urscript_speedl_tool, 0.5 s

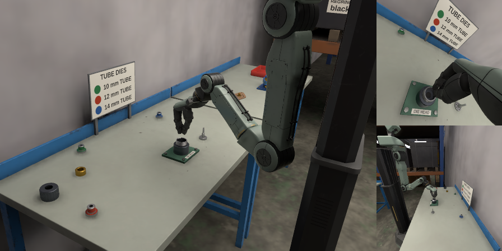R 10 573 1237, 0 100 0, -66 0 75, 0, tips 19 48 148, 31 62 150, 8 63 149, -13 50 72. Camera 684, 2 41 91, 100 -6 0

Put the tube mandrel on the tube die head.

speedl(in_tool([-0.173, 0.042, -0.005, 0.01, 0.00, 0.36]), a=5)
rq_move(161)
set_thumb([0.000, -0.043, 0.000])
set_index([-0.001, 0.046, 0.000])
set_middle([0.000, 0.043, 0.001])
set_ring([0.000, -0.002, 0.013])
